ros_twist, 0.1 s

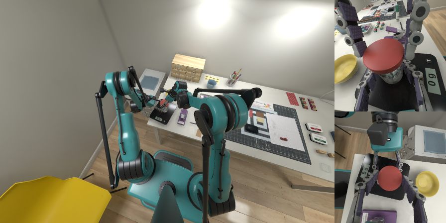R 512 199 125, 5 43 -90, 99 -10 0, 69. L 512 200 49, 16 -80 -58, -98 -20 0, 62. Camera 39 23 861, 47 15 -87, 31 -95 0

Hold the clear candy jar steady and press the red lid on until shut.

right_twist: {linear: {x: 0.001, y: 0.007, z: -0.005}, angular: {x: 0.00, y: 0.00, z: 0.00}}
right_gripper: {position: 0.059}
left_twist: {linear: {x: 0.000, y: 0.000, z: 0.000}, angular: {x: 0.00, y: 0.00, z: 0.00}}
left_gripper: {position: 0.056}
